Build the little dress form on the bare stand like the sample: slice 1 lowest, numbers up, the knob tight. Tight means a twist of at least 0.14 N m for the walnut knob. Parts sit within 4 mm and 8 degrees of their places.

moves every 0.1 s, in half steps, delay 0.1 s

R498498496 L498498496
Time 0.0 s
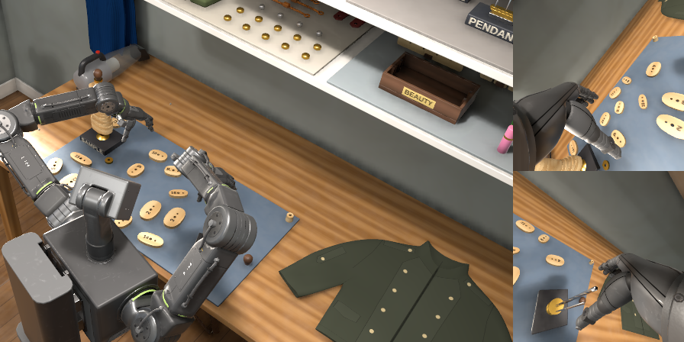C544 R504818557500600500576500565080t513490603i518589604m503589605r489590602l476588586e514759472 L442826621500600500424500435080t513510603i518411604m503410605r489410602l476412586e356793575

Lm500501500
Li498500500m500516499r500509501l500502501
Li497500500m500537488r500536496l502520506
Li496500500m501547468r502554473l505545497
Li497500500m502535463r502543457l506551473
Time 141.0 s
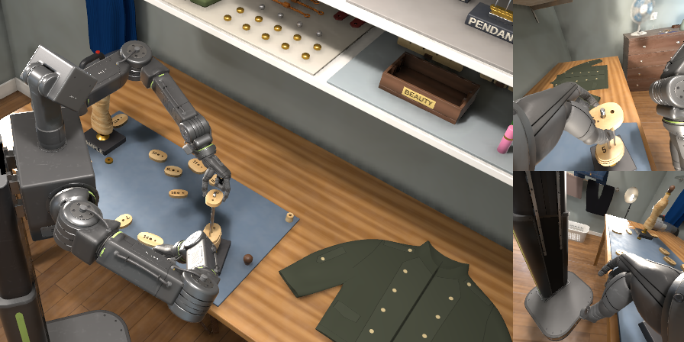C544 R466868521466590474438500579043t512501604i513577605m506537562r492534555l482533550e496794452 L506824559490585449403502523027t512488604i512433605m505462553r491464547l482465542e438770640

L497546499506500499500
L497554499
L497570499
L497584499
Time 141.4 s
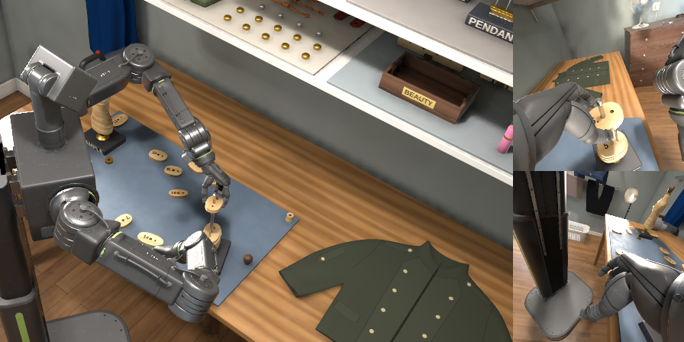C544 R466868521466590474438500579043t512501604i513577605m506537562r492534555l482533550e496794452 L506831558491588454403502523027t512488604i512433605m505462553r491464547l482465542e439772639

L497592499
L496596500t500482497i502518497e508560489
L497590499e508556486
L497578499
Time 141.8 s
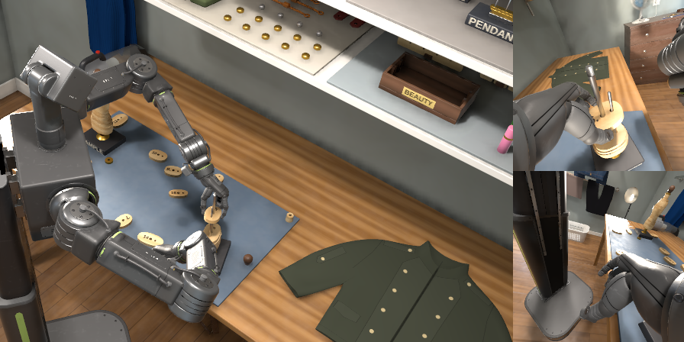C544 R466868521466590474438500579043t512501604i513577605m506537562r492534555l482533550e496794452 L506845558491588454403502523027t512488604i512434605m505462553r491464547l482465542e441781637

L497566499
L497554499
L497540499
L497528499t501487498i502514498
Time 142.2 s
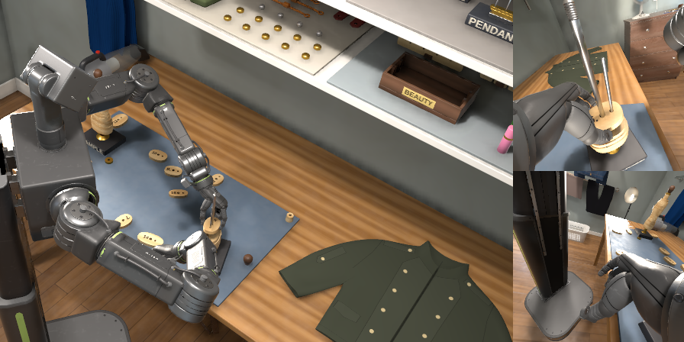C544 R466868521466590474438500579043t512501604i513577605m506537562r492534555l482533550e496794452 L506856558491588454403502523027t511488604i512433605m505462553r491464547l482465542e441788636

Lt500495500i500505500
L497508499t500501500i500499500
Lt500501500i500499500
Lt500501500i500498500
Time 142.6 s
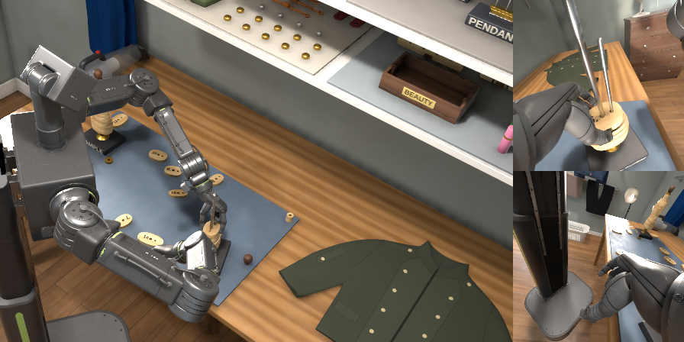C544 R466868521466590474438500579043t512501604i513577605m506537562r492534555l482533550e496794452 L506860558491588454403502523029t510489604i512432605m505462553r491464547l482465542e441791635

Lt500502500i500498500
Lt501506500i500495500m500500501r500501501l500501501
Lt501505500m500501505l501502502
Lt501503500m500502506r500502505l500501503
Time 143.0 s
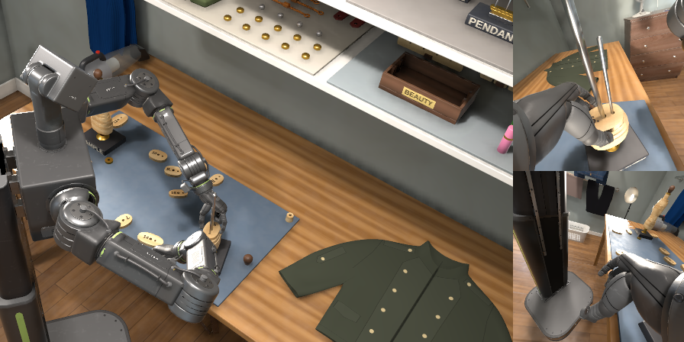C544 R466868521466590474438500579043t512501604i513577605m506537562r492534555l482533550e496794452 L506860558491588454403502523034t511492604i512429605m505462553r491464547l481465543e441791635

Lt501501500m500501506r500501503l500500504
Lt501500500m500500505r500502503l500501504
Lt501500500r500500504l500500503
Lr500500504
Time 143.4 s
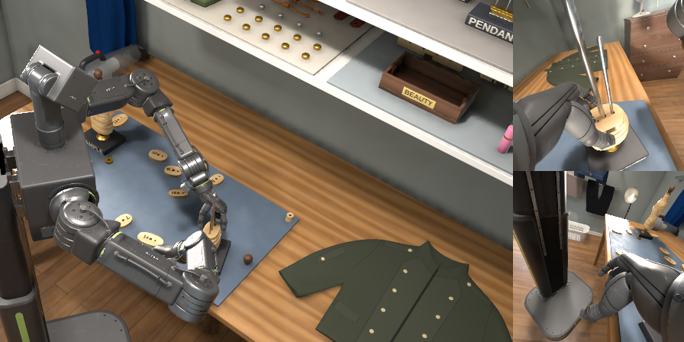C544 R466868521466590474438500579043t512501604i513577605m506537562r492534555l482533550e496794452 L506860558491588454403502523037t512495604i512426605m505464560r492466551l481466547e441791635

Lm500500501l501500501
hold
Lr500500501
Ll500500501
R496498502 L496498502
R489496508 L500492512
R478492519 L504484528
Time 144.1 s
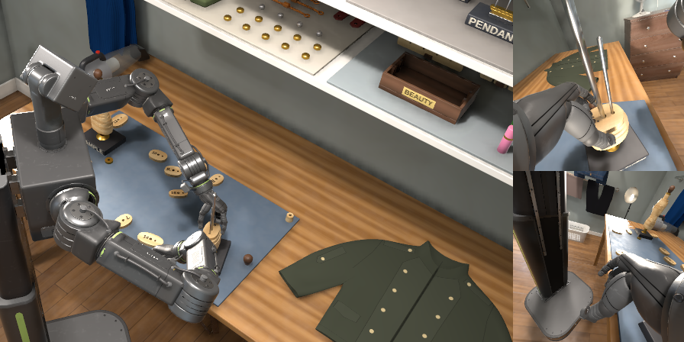C544 R466868521466590474438500579043t512501604i513577605m506537562r492534555l482533550e496794452 L506860558491588454403502523037t512495604i512426605m505464562r492466555l482467550e441791635

R459486534500498500500 L505472554500496500500l500501500
R441482551500496500500 L503464580500488500500e471446534
R424476569500494500500 L492466607502476499500e443468550
R412472585502492499500 L480472622502464499500e418492559
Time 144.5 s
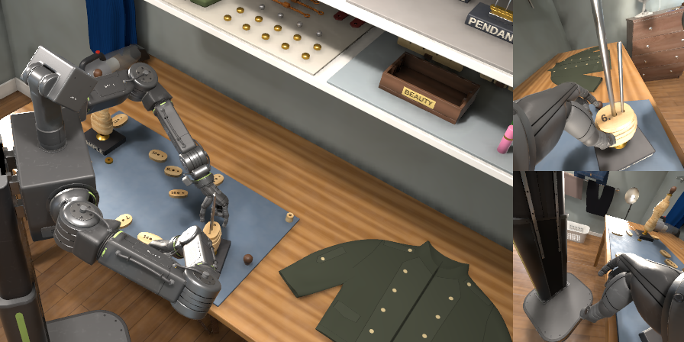C544 R462867525466590473438500578043t512501604i513577605m506537562r492534555l482533550e497794455 L507857565492588454402502521037t512495604i512426605m505464562r492466556l482467550e439786638

R404472596502492499500 L472482627502456499500e399510562
R406476604502490499500 L466490626501450502500
R417484611502490499500e508512639 L465494619501448502500
R434494621502490499500e495520644 L466496612503446501500
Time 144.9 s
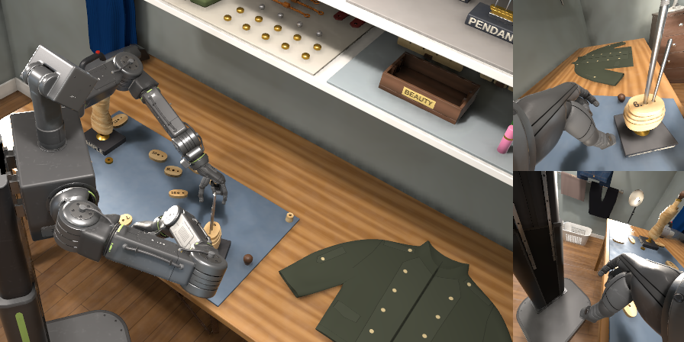C544 R449863539468591472434500575043t512501604i513577605m506537562r492534555l482533550e501795471 L504853584502589454400502500037t512495604i512426605m505464562r492466556l482468550e426786647

R456508629502490499500e484524641 L466498608503448501500
R474518633502492499500e470534633 L465500606503448501500
R496530634504492498500e460540622 L465500606503448501500
R510538631504492498500e451544614 L464500609503448501500
